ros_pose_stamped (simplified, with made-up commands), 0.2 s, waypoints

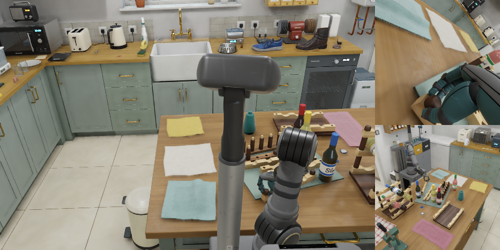R 374 -49 49, 2 -1 -100, 80 60 1, 20, tips 12 19 105, 20 51 104, 5 53 104. Base. Camera -539 232 908, 86 2 -51, 0 -100 -4
pose: {position: {x: 0.3742, y: -0.0491, z: 0.0487}, orientation: {x: 0.450, y: 0.893, z: 0.000, w: 0.010}}
gripper: {position: 0.0204}
thumb: {thumb_x: 0.0119, thumb_y: 0.0194, thumb_z: 0.1047}
index: {index_x: 0.0198, index_y: 0.0515, index_z: 0.1044}
middle: {middle_x: 0.0047, middle_y: 0.0535, middle_z: 0.1045}
base: {forward: 0.0000, left: 0.0000, turn_left: 0.000}

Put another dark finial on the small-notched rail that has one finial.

pose: {position: {x: 0.3741, y: -0.0490, z: 0.0487}, orientation: {x: 0.450, y: 0.893, z: 0.000, w: 0.010}}
gripper: {position: 0.0342}
thumb: {thumb_x: 0.0124, thumb_y: 0.0144, thumb_z: 0.1042}
index: {index_x: 0.0198, index_y: 0.0614, index_z: 0.1049}
middle: {middle_x: 0.0047, middle_y: 0.0621, middle_z: 0.1045}
base: {forward: 0.0007, left: 0.0002, turn_left: 0.000}
